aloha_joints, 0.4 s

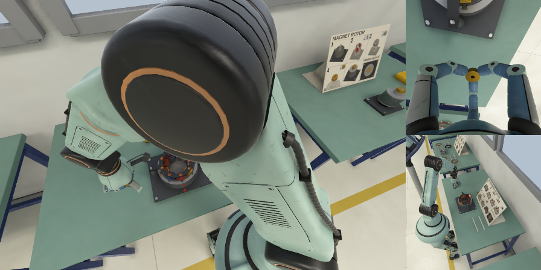R joints -51 26 110 -6 41 -105, 290 362 130, 1 0 -100, -94 33 -1, 21, tips 0 -19 131, 15 8 132, -16 9 131. Torso joints 317. Base. Camera 36 186 698, 53 -18 -83, -32 -95 0
[-0.894, 0.447, 1.927, -0.097, 0.715, -1.838, 0.14, 0.000, -0.019, 0.131, 0.015, 0.008, 0.132, -0.016, 0.009, 0.131, 0.317, 0.000, 0.000, 0.000]

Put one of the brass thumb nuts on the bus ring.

[-0.741, 0.413, 1.971, -0.094, 0.704, -2.729, 0.04, 0.000, -0.014, 0.128, 0.005, 0.003, 0.126, -0.006, 0.004, 0.126, 0.317, 0.000, 0.000, 0.000]
